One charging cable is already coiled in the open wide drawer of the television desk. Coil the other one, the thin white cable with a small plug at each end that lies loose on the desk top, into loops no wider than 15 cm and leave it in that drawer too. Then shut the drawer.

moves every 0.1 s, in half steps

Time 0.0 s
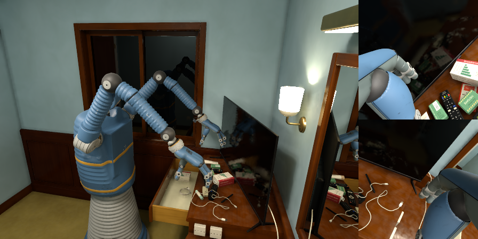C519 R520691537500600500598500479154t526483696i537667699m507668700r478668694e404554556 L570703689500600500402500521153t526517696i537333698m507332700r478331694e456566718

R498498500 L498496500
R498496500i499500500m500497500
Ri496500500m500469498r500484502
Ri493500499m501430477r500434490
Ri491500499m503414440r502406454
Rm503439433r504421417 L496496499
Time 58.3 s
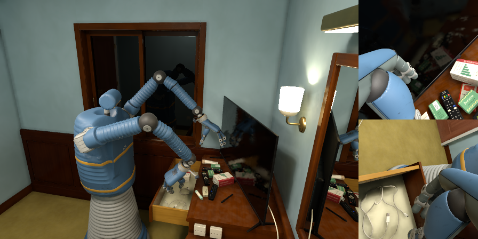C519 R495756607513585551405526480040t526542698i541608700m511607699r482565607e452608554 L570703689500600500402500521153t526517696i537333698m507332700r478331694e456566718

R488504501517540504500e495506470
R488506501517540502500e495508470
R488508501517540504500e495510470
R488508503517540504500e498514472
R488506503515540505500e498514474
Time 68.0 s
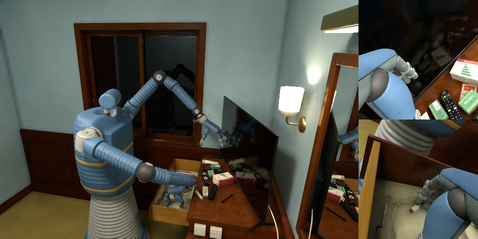C519 R493797606500600502418499558099t528511698i542637700m511636700r482565606e451677535 L570703689500600500402500521153t526517696i537333698m507332700r478331694e456566717

R496502501496372499500
R496502499494372499500t497502500
R498502498493370497500i500498500
R500502498495370497500t498502500
R500502498495370497500t500502500
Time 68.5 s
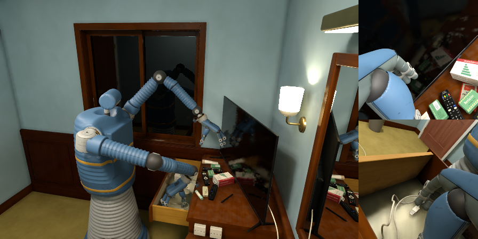C519 R493797607499600502404500473097t525512698i541636700m511636700r482565606e459674561 L570703690500600500402500521153t526517696i537333698m507332700r478331694e456566717

R499502496497372497500t502501500m500501500
R499502496497372497500i501498500
R501502496499372496500m500501500
R500502498500372498500
R500502498500372498500i501499500
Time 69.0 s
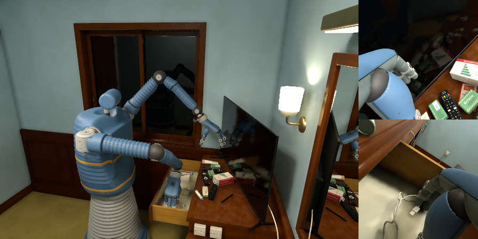C519 R493797607500600500470500405095t526514698i541635700m511635699r482565606e462662568 L570703689500600500402500521153t526517696i537333698m507332700r478331694e456566717

R498502500500372498500
R498502500500372500500i501500500m500502501
R496502499500372500500i500501500
R495502497500372500500m501503501
R493502497500374500500t498501500i499501500e491442451
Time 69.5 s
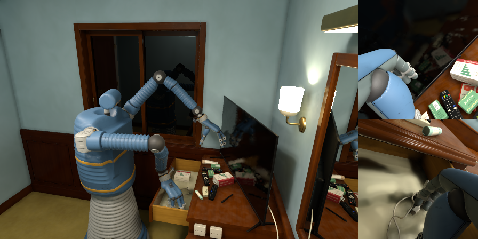C519 R494797607501600500571500429096t528513698i542635700m510635699r482565606e462645564 L570703689500600500402500521153t526517696i537333698m507332700r478331694e456566717

R494502499500378500500t497501500
R492502500500382500500
R491502498500384500500e480468422
R491502498500384500500e475480409
R491502498502384500500t497500499e470494396
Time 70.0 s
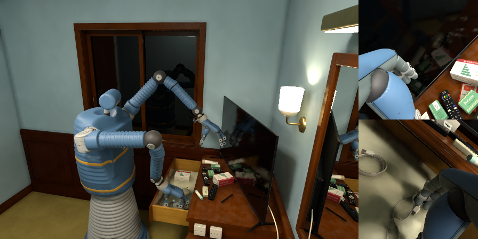C519 R494797607500600499599500514096t527514698i542635700m511636699r482565606e459634550 L570703689500600500402500521153t526517696i537333698m507332700r478331694e456566718

R493502497502384500500e466512387
R492502494502390502500
R492502494502398502500t500500501
R492502492502406502500t502500501
R492502492502416500500
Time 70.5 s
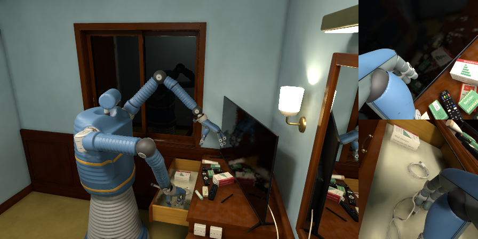C519 R494797608500600500561500579096t524514698i541635700m511636699r482565606e451639527 L570703689500600500402500521153t526517696i537333698m507332700r478331694e456566718

R495502489500426500500m501501501
R496502491500450500500
R496502493502474502500
hold
hold
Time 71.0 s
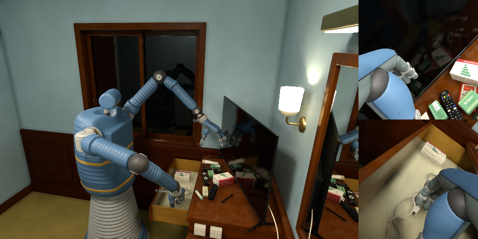C519 R494797607501600500522499598096t526514698i541636700m511637700r482565606e444654513 L570703689500600500402500522153t526517696i537333698m507332700r478331694e456566718

hold
R496502499t501499500
Rt501501500i500497500m500498500
R496502499498488500500t501510500i500489500m500489500e504520507
R496502499498472500500t501511500i500488500m500488500
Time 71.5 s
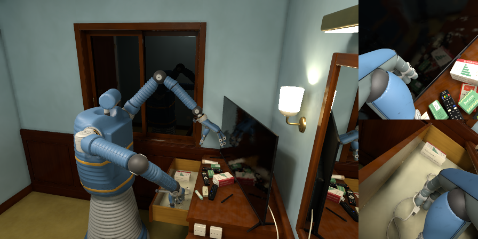C519 R494797607500600500522499598095t526514698i541634700m511636700r482565606e444654513 L570703689500600500402500521153t526517696i537333698m507332700r478331694e456566718

R496502499500450500500t500511500i500488500m500488500
R498502498500434500500t500510500i500488500m500488500
R498502498500420500500t499509500i500489500m500488500
R500502500500410500500t498509500i500495500m500495500
R498504500500404500500t498502500i501500500
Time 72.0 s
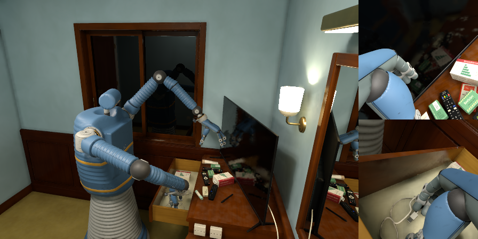C519 R493797606501600500470500595057t529532698i541614700m511615700r482565606e446665519 L570703689500600500402500521153t526517696i537333698m507332700r478331694e456566718

R498504500500402500500t499512498i500493499m500492498r500500499
R498504502500400500500t500530493i498482497m499482495r500500495
R498502502498400500500t502547485i497473493m499474491
R498500502498400500500t502537487i498478494m499480493r500500495e543530634
R498498500496400499500t501516495i499487497m500489498r500500495
